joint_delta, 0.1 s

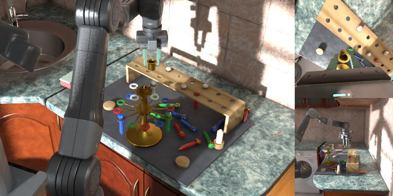R joints -9 44 58 0 78 -15, 671 27 191, 0 0 -100, 41 -91 0, 37. Torso joints 496. Base. Camera -538 -454 996, 74 30 -60, 38 -92 0

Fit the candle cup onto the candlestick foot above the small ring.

R504445565501490250463 B500500500
